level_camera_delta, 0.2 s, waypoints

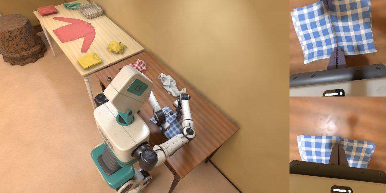R 321 1312 872, 0 100 0, 60 0 -80, 2. L 194 1309 766, 21 96 17, 60 1 -80, 2. Base. Camera 2118, 3 77 64, 100 -3 0

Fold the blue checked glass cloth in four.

R501488499500500500498 L501488501500500500503 B500500500
